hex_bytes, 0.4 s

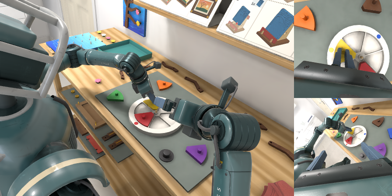R 98 362 423, -28 49 82, 91 41 7, 110. L 56 579 734, 47 88 10, 19 1 -98, 12. Base. Camera 628, 3 62 79, 100 -5 0

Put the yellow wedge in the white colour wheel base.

84189882F7F07E07E5000800800803800800800BF4800800800
